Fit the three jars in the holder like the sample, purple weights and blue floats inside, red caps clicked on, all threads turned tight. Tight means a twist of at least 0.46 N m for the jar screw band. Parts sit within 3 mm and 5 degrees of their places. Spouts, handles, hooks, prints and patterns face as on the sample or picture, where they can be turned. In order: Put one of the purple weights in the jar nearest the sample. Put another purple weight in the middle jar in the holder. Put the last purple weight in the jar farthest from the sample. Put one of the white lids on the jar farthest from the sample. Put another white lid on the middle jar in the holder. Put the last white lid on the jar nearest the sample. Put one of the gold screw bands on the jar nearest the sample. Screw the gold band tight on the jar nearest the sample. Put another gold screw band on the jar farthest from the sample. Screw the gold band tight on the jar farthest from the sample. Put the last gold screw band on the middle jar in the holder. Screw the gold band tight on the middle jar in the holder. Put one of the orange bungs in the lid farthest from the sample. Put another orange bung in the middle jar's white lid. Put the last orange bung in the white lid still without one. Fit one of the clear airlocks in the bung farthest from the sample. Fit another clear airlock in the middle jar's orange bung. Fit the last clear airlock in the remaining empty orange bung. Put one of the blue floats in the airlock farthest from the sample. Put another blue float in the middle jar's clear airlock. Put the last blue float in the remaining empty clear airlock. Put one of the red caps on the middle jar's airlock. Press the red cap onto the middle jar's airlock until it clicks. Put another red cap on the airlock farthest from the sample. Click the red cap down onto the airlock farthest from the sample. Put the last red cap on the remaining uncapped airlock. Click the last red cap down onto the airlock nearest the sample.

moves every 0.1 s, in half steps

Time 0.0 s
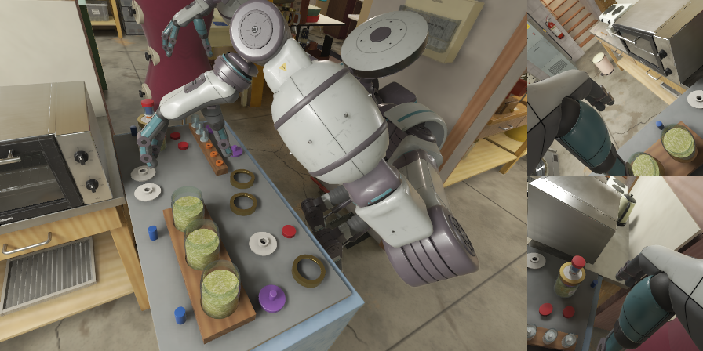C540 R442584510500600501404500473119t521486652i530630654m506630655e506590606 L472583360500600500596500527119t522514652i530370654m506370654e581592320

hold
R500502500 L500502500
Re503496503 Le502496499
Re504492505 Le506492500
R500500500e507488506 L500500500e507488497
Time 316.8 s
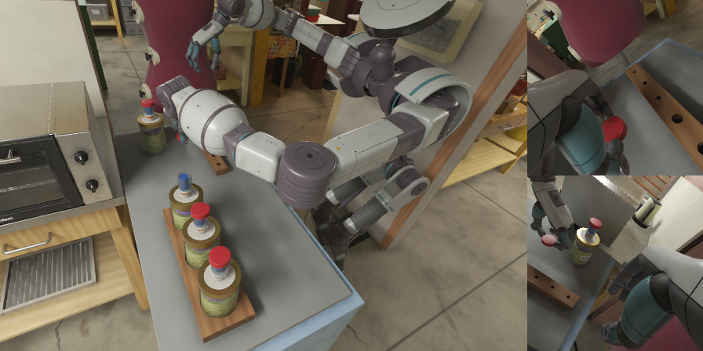C540 R452604535500600501414500449047t522524653i534591655m509592655e543576637 L441643460499600500540501409021t524471633i525414635m509445582e533594362

L523452408501496497500e545480438
L523450408499496498500e545478443
L523452408499496498500e549478443
L523452408499496498500
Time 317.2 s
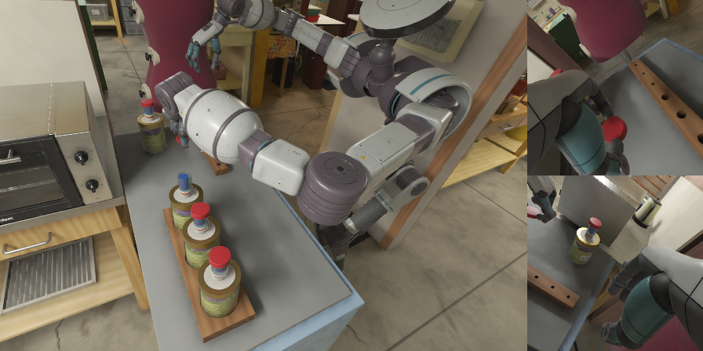C540 R452605536500600501414500449047t522524653i534591655m509592655e543576637 L446633440499600501543501410021t524471633i525414635m509445582e544590348

L523452408499496498500
L524452410499496498500
L523450408499494498500e550476456
L523450408e552474457
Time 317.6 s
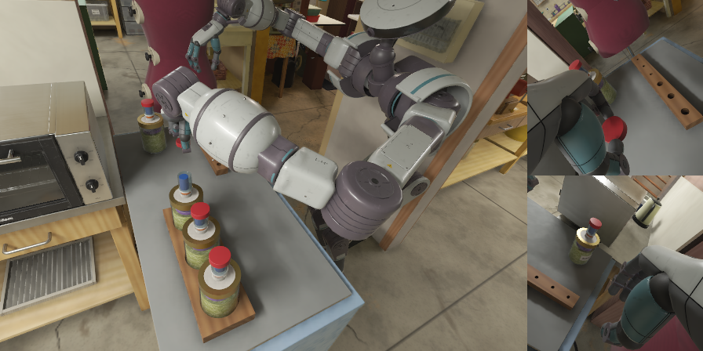C540 R452605535500600501414500449047t522524653i534591655m509592655e543576637 L451622420499600501547501412021t524471633i525414635m509445582e555586338

L523452408499496498500e550478462
L525454407499496498500e551484464
L524460405499496498500e549486466
L523472408499494498500e548492469
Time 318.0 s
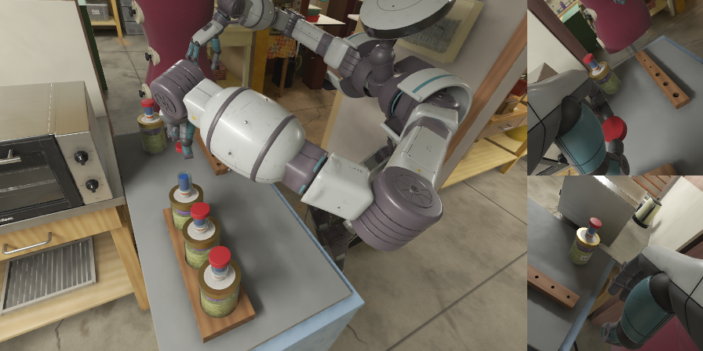C540 R452605535500600501414500449047t522524653i534591655m509592655e543576637 L457612400499600501549501413021t524471633i525414635m509445582e566582330

L522478411e543494473
L520488422500496500500e540498476
L517496436e534498483
L511500455499498498500e524502489
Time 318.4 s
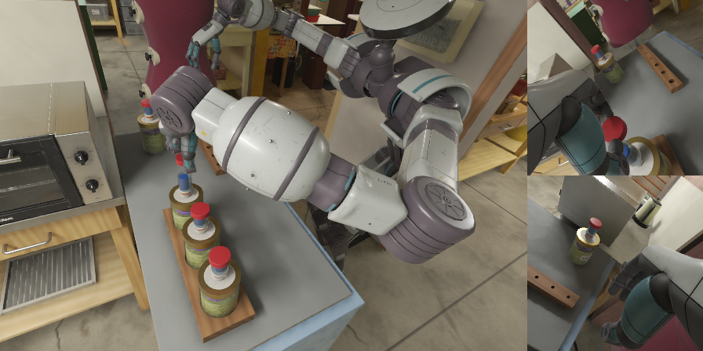C540 R452605535500600501414500449047t522524653i534591655m509592655e543575637 L461609385499600501552501415021t524471633i525414635m509445582e575581325

L507506472e511502494
L503512486
hold
hold
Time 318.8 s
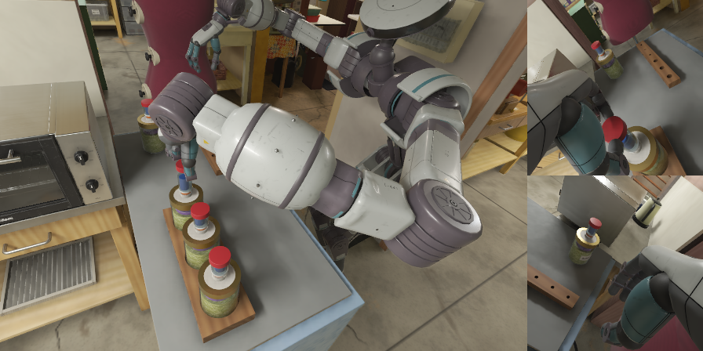C540 R452605535500600501414500449047t522524653i534591655m509592655e543576637 L462610379500600501552501415021t524471633i525414635m509445582e576582324

hold
L498510501501500502500
L496520501
L497528499501500502500
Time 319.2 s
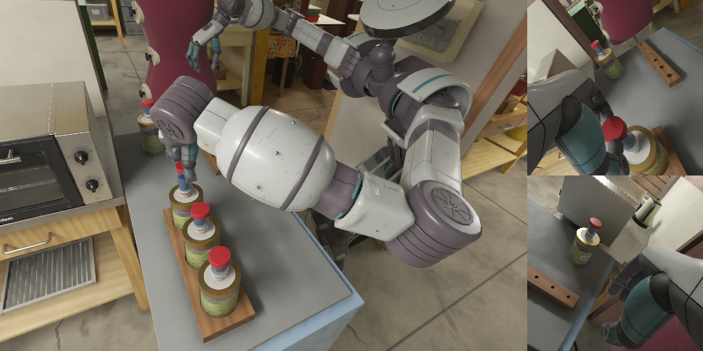C540 R452604535500600501414500449047t522524653i534591655m509592655e543576637 L462612379499600501552501415021t524471633i525414635m509445582e577583324

L497528499
L498524501501500502500
L501518502
L500510500
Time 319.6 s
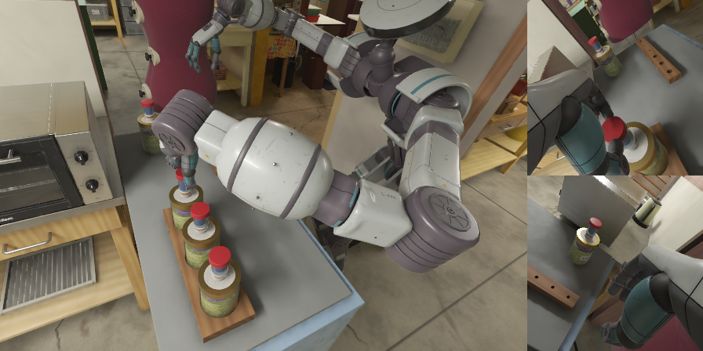C540 R452604535500600501414500449047t522524653i534591655m509592655e543576637 L462617379498600501552502415021t524471633i525414635m509445582e578586323

hold
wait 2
Lt500499500i500502500
Lt500499500i500501500
Lt500501500i500499500
